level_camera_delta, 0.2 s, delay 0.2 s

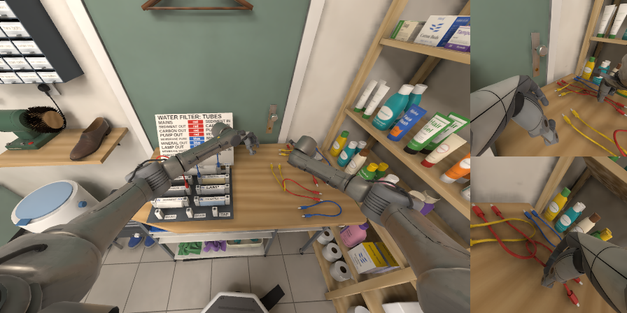R 401 651 596, -1 100 1, 92 1 40, 0, tips 19 45 123, 19 60 124, 7 48 68, -11 47 60. L 114 545 625, 58 79 -21, -38 3 -93, 19, tips 16 -26 122, 17 -76 124, 7 -47 80, -11 -44 71. Base. Head 3 43. Camera 1534, 0 69 73, 100 0 0

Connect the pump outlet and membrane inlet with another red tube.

R465426489504477513500t504529482i506474482m500500500r500499500 L500500500500500500501t500501500i500499500m500500500r500500500 B500500500
